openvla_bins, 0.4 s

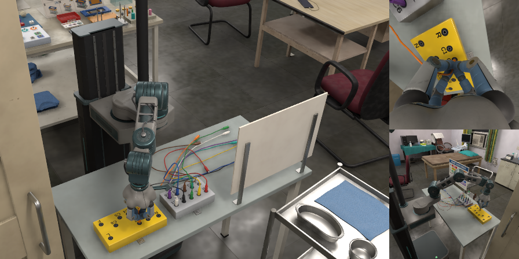R -190 295 1604, -8 73 68, -55 54 -64, 0, tips 0 -9 156, 6 0 154, 0 9 155, -14 0 157. Base. Camera 1289, 5 -80 -60

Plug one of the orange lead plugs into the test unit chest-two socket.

127 134 133 128 128 128 0 128 128 128 128 128 128 128 128 128 128 128 128 128 128 128
